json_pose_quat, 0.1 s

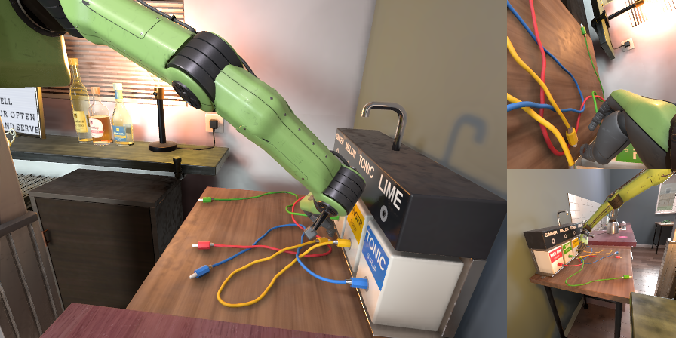R 201 -692 53, 43 -38 -82, 71 70 4, 15, tips 15 26 124, 15 67 125, 6 44 74, -10 41 66. Base. Camera -375 -671 393, 90 26 -34, 29 -95 5
{"arm": {"position": [0.201, -0.692, 0.053], "rotation": [0.283, 0.373, 0.879, -0.095], "gripper": 0.015, "thumb": [0.015, 0.026, 0.124], "index": [0.015, 0.067, 0.125], "middle": [0.006, 0.044, 0.074], "ring": [-0.010, 0.041, 0.066]}, "base": [0.000, 0.000, 0.000]}

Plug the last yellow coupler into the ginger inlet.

{"arm": {"position": [0.211, -0.700, 0.045], "rotation": [0.293, 0.385, 0.867, -0.123], "thumb": [0.015, 0.025, 0.124], "index": [0.015, 0.068, 0.125], "ring": [-0.010, 0.040, 0.065]}}
